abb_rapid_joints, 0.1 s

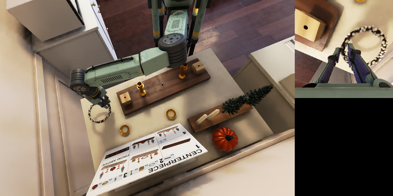R joints -6 109 100 81 -110 -84 47, 710 -333 81, 1 0 -100, 87 -50 1, 21. Torso joints 619. Base. Camera 906 7 754, -34 -16 -93, -15 98 -12
MoveAbsJ [-5.9,109.5,99.5,81.2,-110.3,-83.9,47.3], vmax, fine, tool0;
g_MoveTo 21.4;
Set_torso [618.7];
Set_base [0.0,0.0,0.0];

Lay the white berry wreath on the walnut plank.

MoveAbsJ [-11.7,109.6,91.5,87.8,-109.6,-89.4,36.0], vmax, fine, tool0;
g_MoveTo 6.6;
Set_torso [617.7];
Set_base [0.0,-0.2,0.0];
